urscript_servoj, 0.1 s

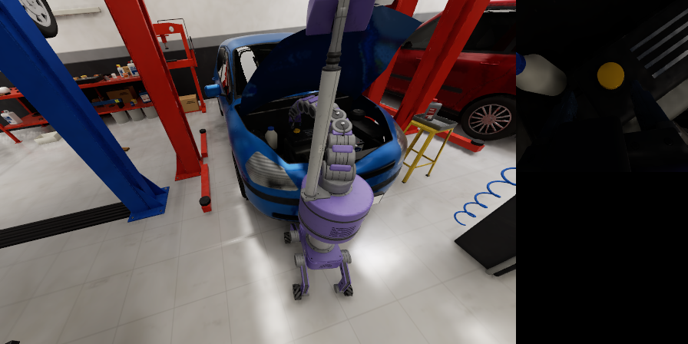R joints 13 23 -16 11 -21 10 48, 842 34 880, 63 -17 -76, -24 -97 2, 76. Torso joints 21. Base. Camera -596 371 1586, 76 2 -65, -4 -100 -8
servoj([0.2348, 0.3945, -0.2760, 0.1948, -0.3660, 0.1831, 0.8440])
rq_move(49)
set_torso([0.021])
set_base([0.000, 0.000, 0.0000])

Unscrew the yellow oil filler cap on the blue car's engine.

servoj([0.2713, 0.4532, -0.3010, 0.1334, -0.6135, 0.2341, 1.1097])
set_base([0.000, 0.000, -0.0003])
